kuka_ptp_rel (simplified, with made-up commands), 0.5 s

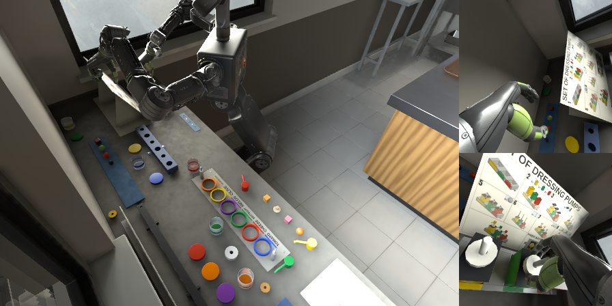R joints 101 30 -101 114 64 -61 61, 459 -9 144, 1 -2 -100, 84 54 0, 39, tips 15 21 124, 24 74 125, 6 76 125, -10 43 56, -22 42 51. L joints 143 73 -108 113 93 -85 39, 422 334 345, 1 0 -100, -100 0 -1, 59, tips 15 -10 124, 24 -84 126, 7 -84 125, -10 -40 66, -21 -39 59. Torso joints 451. Base. Camera -284 1176 962, 15 -67 -73, -97 -23 1

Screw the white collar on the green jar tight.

R: PTP_REL {A1 -0.16, A2 -18.17, A3 0.63, A4 -9.91, A5 3.78, A6 -35.88, A7 53.10}
R: GRIP(24.2)
L: PTP_REL {A1 -0.02, A2 0.02, A3 -0.02, A4 0.17, A5 -0.06, A6 0.04, A7 0.13}
L: GRIP(58.9)
